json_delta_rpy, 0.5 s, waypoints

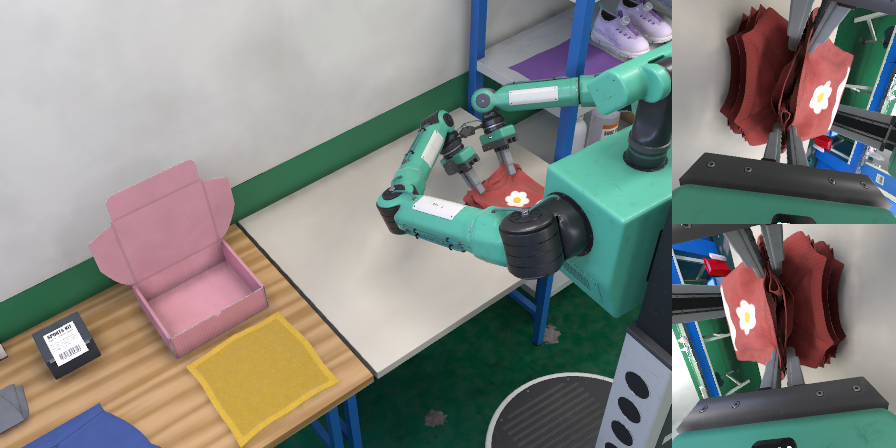R 561 -126 875, -67 8 -73, 74 7 -67, 8. L 551 -9 874, -65 -19 -73, -74 -7 67, 9. Base. Camera -656 995 2243, 66 -31 -69, -50 -86 -9

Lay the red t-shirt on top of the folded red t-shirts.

{"right": {"position": {"x": 4.2, "y": 0.6, "z": -5.1}, "rotation": {"roll": 0.1, "pitch": 0.1, "yaw": 0.0}}, "left": {"position": {"x": 4.4, "y": 0.8, "z": -5.1}, "rotation": {"roll": 0.1, "pitch": 0.6, "yaw": 0.1}, "grip": 0.05}, "base": {"forward": 0.0, "left": -0.1, "turn_left": 0.0}}
